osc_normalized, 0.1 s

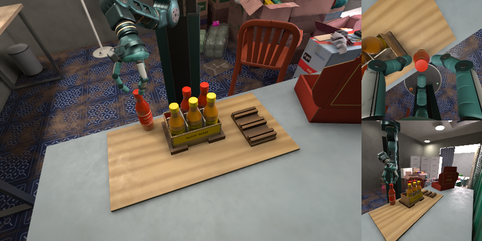R 439 -84 1015, 30 -7 -95, -66 -74 -15, 44, tips 0 -30 152, 26 15 152, -26 15 152. Base. Camera 913 137 1398, -65 -12 -75, -8 99 -8

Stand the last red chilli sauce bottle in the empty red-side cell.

[0.001, 0.000, -0.066, 0.000, 0.000, 0.000, 0.53, 0.000, 0.000, 0.000, 0.000, 0.000, 0.000, 0.000, 0.000, 0.000, 0.000, 0.000, 0.000]
